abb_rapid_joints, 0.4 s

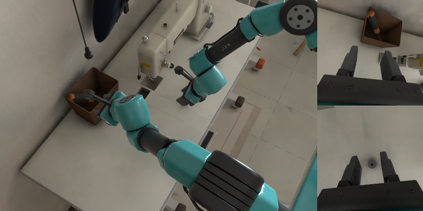R joints -5 50 98 97 -16 70, 669 -124 46, 50 7 -86, 13 -99 -1, 40. L joints -2 41 98 -124 10 -60, 807 162 250, 72 -12 -68, 1 -98 19, 48. Camera 343 551 1203, 29 -43 -85, -84 -54 -1
T_ROB_R: MoveAbsJ [-4.6,50.3,97.7,97.5,-15.8,70.0], vmax, fine, tool0;
T_ROB_R: g_MoveTo 40.3;
T_ROB_L: MoveAbsJ [-2.4,40.7,98.5,-123.9,10.1,-60.0], vmax, fine, tool0;
T_ROB_L: g_MoveTo 48.2;

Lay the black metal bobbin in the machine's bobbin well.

T_ROB_R: MoveAbsJ [-4.8,51.0,97.8,94.7,-15.7,73.0], vmax, fine, tool0;
